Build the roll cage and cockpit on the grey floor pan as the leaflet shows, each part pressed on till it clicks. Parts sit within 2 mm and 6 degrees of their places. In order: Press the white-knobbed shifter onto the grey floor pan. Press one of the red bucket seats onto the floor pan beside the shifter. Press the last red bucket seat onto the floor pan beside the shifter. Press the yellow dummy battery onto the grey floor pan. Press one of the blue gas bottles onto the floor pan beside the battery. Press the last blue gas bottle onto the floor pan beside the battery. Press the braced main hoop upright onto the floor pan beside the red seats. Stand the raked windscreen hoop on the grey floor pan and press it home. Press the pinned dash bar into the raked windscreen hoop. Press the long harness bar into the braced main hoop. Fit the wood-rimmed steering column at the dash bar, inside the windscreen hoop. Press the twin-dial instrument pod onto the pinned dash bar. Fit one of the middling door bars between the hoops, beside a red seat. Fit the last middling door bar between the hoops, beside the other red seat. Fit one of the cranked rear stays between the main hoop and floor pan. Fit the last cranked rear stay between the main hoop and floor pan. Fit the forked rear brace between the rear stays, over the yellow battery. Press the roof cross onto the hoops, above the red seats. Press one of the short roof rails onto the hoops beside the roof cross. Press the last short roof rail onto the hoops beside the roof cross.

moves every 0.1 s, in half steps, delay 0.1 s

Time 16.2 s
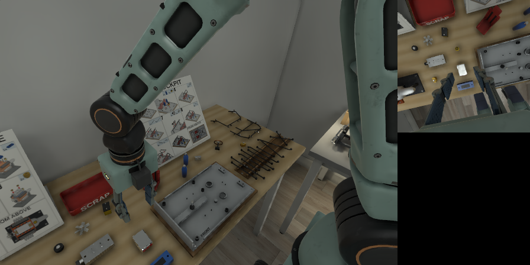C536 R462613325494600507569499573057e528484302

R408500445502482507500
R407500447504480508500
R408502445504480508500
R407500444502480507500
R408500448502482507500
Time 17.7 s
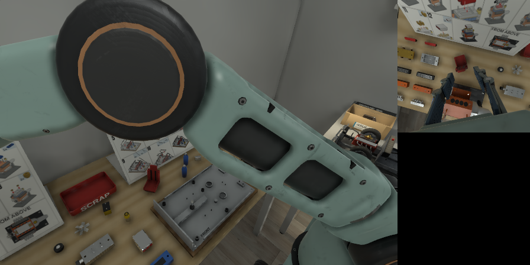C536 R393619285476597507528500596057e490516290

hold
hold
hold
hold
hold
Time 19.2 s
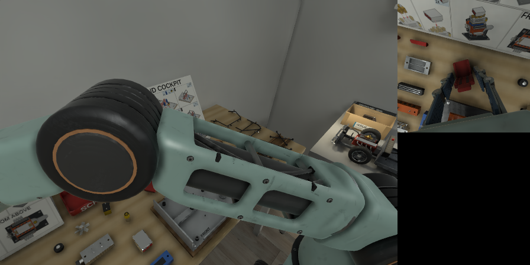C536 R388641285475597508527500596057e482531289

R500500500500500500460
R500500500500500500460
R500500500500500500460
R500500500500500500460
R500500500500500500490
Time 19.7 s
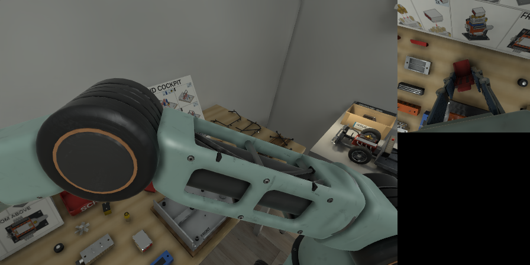C536 R388641285475597508527500596043e482531289

R500500500500500500490
R500500500500500500490
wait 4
R500480500500498500500
R502458501500494500500
R513432510500484500500
R527420521498472499500
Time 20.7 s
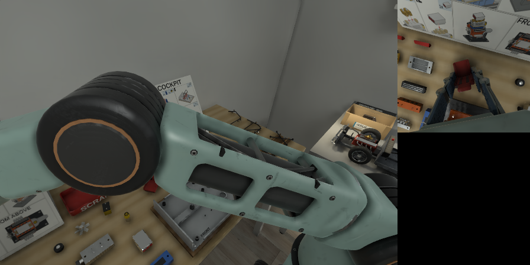C536 R388636285475596507525499597043e483528289

R546424539498466499500
R566442555498464499500
R580466563498464499500
R586480568498464499500
R588492569500464497500e562458577
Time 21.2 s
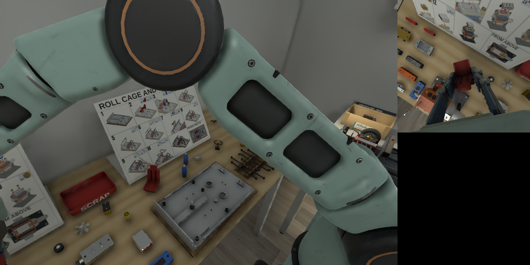C536 R402620297473596499496500600043e497509304

R587498571501466498500e560468575
R585500570500468497500
R586500568498470499500
R588500569498472499500
R586500568498474499500
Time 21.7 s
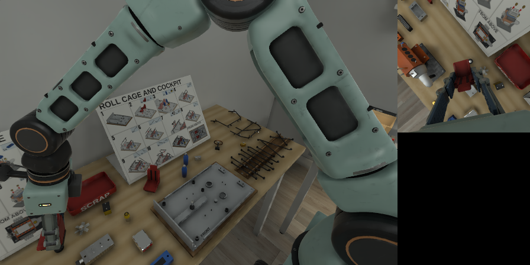C536 R428619317475596491463499593043e518498326

R588500569500474497500
R588502567500476497500
R590502563500480500500
R590500561500482500500
R591498559500482497500
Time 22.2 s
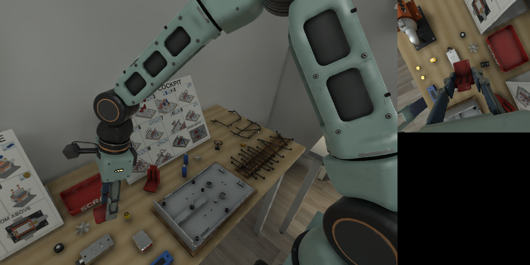C536 R452619335477596486444499583043e537495337

R592500557500484497500
R593500556500486500500
R595500554500488500500
R598502554498490499500
R597506551498492499500
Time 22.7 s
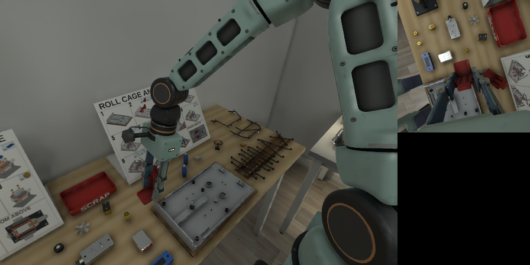C536 R475619349480596483434499575043e552493341

R597514548
R589524545501496498500
R570544534
R545558523
R521554512
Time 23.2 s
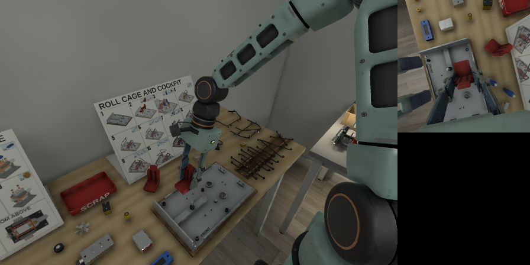C536 R500626362481596482430500572043e567496347

R506540505
R502520501
hold
hold
hold
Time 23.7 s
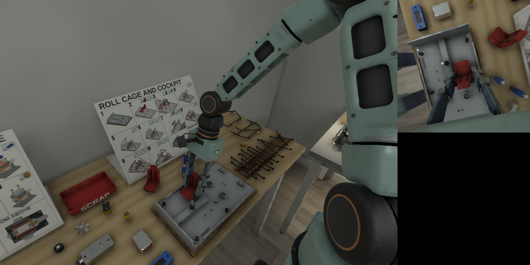C536 R502633363481597482430500572043e566499350

R500504500493498505500
R501508498490498510500
R502508501491500508500
R500506500
R500508500
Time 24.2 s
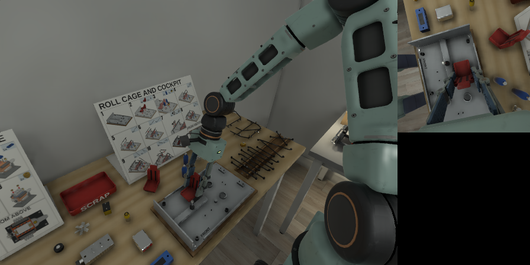C536 R502635363477595477430500571043e571503353

R500510500
hold
R500502500
hold
hold
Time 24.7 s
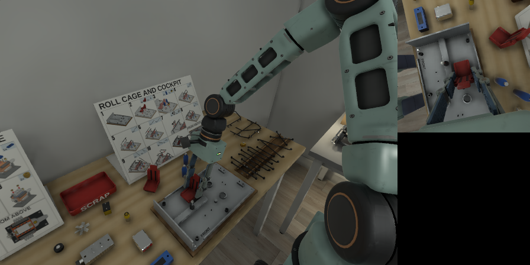C536 R502636363477595477430500571043e570504355

R500506500
R500510500
R500514500500500500500
R500516500
hold
hold
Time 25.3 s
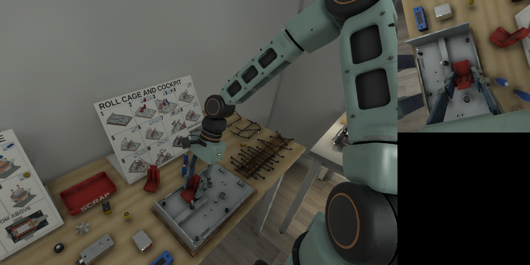C536 R502637363477595477430500571043e570504355

R498504499
R498496499
hold
R500496500
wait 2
R500498500500500500510
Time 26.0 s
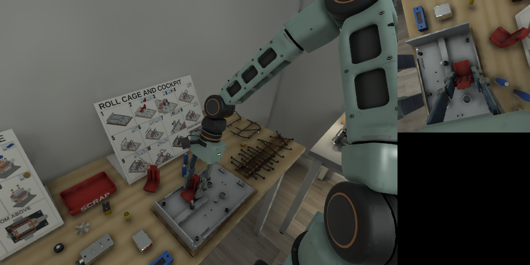C536 R502637363477595478430500571043e570504354

R500500500500500500508
R500500500
hold
hold
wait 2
R500482500
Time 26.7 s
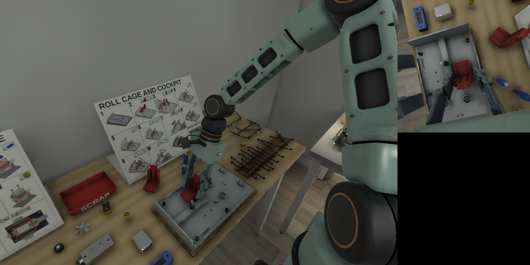C536 R502637363477595478430500571051e570504354

R500460500
R501436498
R501416498
R500402500
R500402500
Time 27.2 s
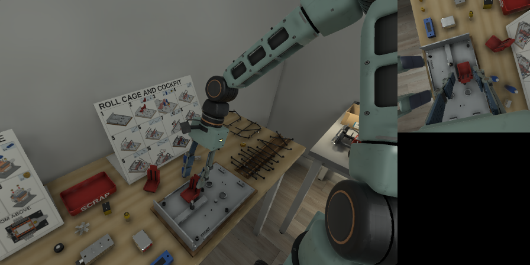C536 R502618363477595478430499571051e574494343

R500414500
R500434497
R498464499
hold
hold
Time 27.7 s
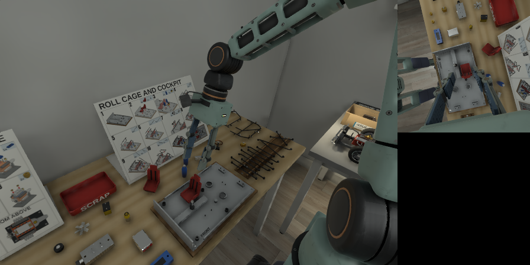C536 R502604362477595478430499571051e576487334

hold
R500500500
B498497500
B495491500
B492483500
B489477500
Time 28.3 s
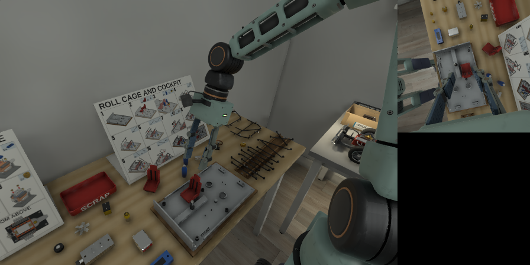C536 R504604363477595478430500571051e578488334

B487473500
B485469500
B484466500
B484465500
B484466500
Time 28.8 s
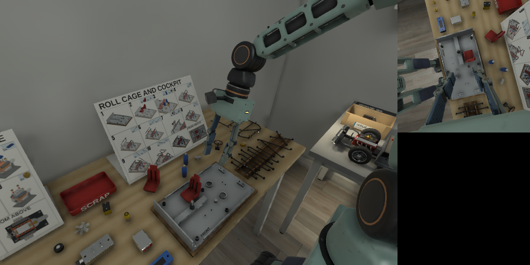C536 R522604369477595478430500571051e598488341

B484468500
B486471500
B488475500
B490480500
B493486500
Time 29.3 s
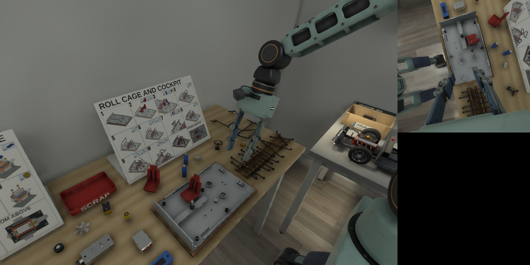C536 R539604375477595477430500571051e613488346

B497493500
hold
hold
hold
hold
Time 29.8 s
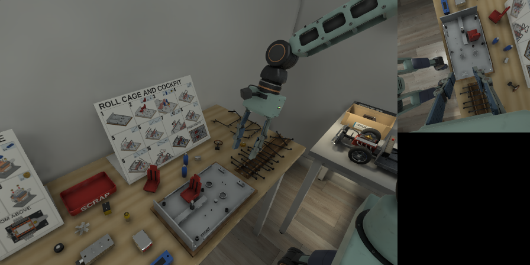C536 R541604375477595478430500571051e615488347

R500498500500500500506
R493484499501496498500
R478470498502494497500
R447468499505488497500
R416476500507484495500
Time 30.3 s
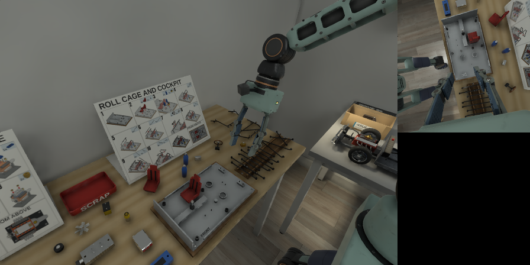C536 R538599375479595478428500569057e614487346

R395488501509482492500
R386496499509480492500
R386500496511478493500
R387500498511480496500
R389500499511480496500
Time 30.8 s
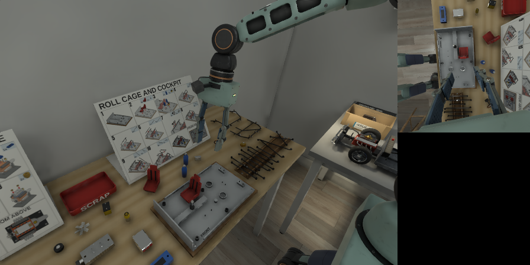C536 R506597375490598483415500553057e589495357

R389500499512478494500
R387506498514478496500
R390516497514480498500
R396534499513480500500
R406554500511480499500
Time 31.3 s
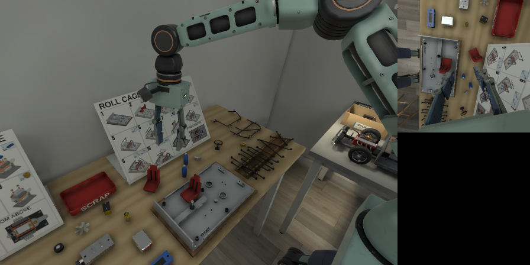C536 R476601374497600493406500535057e561511359

R433574501511480499500
R457586499511482499500
R482572501509488502500
R493552502506492502500
R500526503
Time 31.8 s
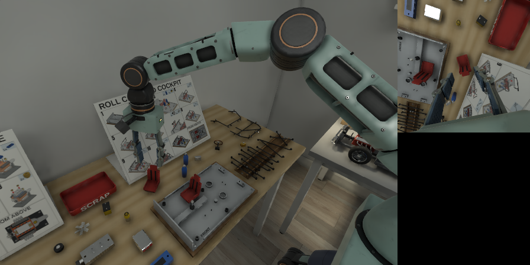C536 R466618374500600500403500522057e549522358

hold
hold
hold
R500524500
R500552500e493526512
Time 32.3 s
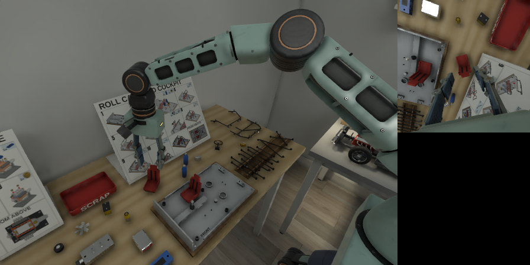C536 R466622374500600501402499521057e548524358

R500576500e488540516
R499582502
R500570500
R500546500
R502520501
